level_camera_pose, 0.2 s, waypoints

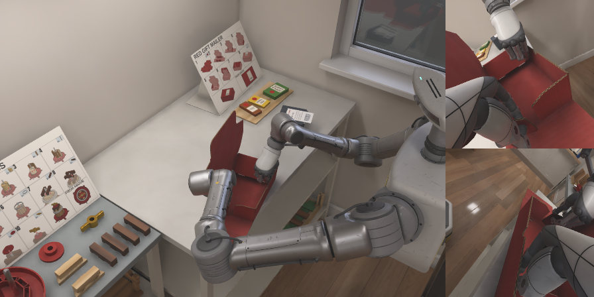R 180 1216 1266, 3 98 20, -61 18 -77, 0, tips 17 41 132, 19 53 135, 7 48 74, -11 45 66. L 21 1217 1128, 7 100 -4, -42 0 -91, 0, tips 18 -40 124, 20 -54 122, 7 -50 66, -11 -47 60. Base. Camera 1257, 1 64 77, 100 -1 0
R545804567503598520439518423000t500500500i500500500m500500500r500500500 L505804532507600496458500409000t500500500i500500500m500500500r500500500 B500500500

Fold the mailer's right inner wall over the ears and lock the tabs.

R545804567501598519439515422000t500502499i500503500r500500501 L505805532507600496459499409000t506486494i502508496m500501501
